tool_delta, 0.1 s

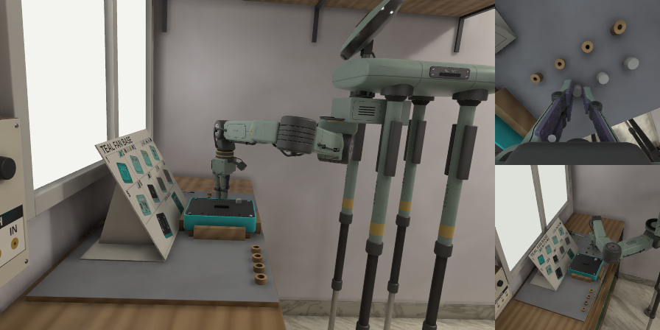R -70 345 1165, 0 100 0, 46 0 89, 17. Base. Camera 1144, 1 19 98, 100 -6 0

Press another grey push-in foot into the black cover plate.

R500500500500500500492 B500500500
